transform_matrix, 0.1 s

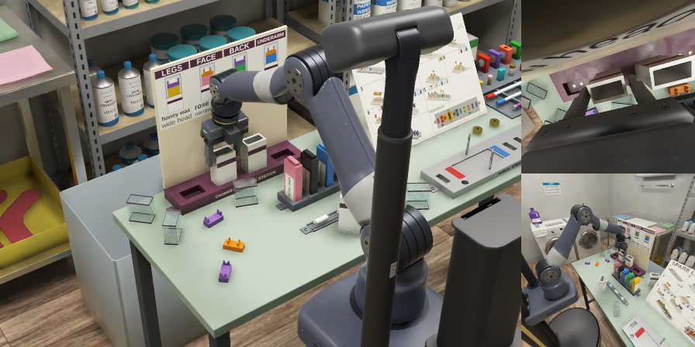R 651 33 106, 17 0 -98, -1 -100 0, 72. Base. Camera -764 875 1245, 67 -45 -59, -57 -82 -2
matrix: 0.985 -0.009 0.173 0.651 -0.009 -1.000 -0.002 0.033 0.173 0.001 -0.985 0.106; gripper: 0.072
base: 0.000 0.000 0.000

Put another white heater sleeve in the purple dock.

matrix: 0.985 -0.018 0.172 0.649 -0.018 -1.000 -0.004 0.032 0.172 0.001 -0.985 0.128
